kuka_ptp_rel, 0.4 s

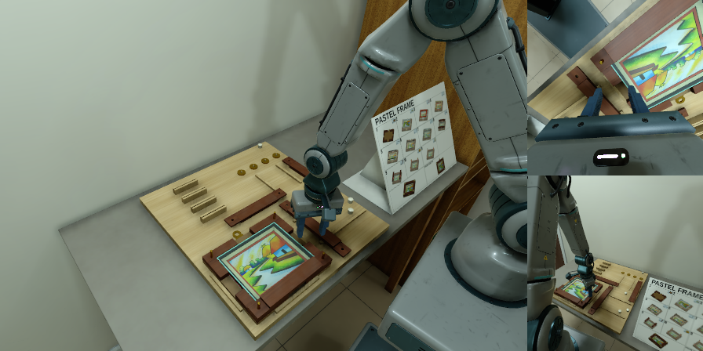R joints -22 32 -9 133 17 16 37, 410 91 95, 0 0 -100, 62 78 0, 47. Torso joints 592. Base. Camera 140 612 731, 49 -60 -63, -75 -66 4

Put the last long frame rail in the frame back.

PTP_REL {A1 8.79, A2 0.29, A3 3.56, A4 -0.82, A5 -7.54, A6 -0.07, A7 -14.30}
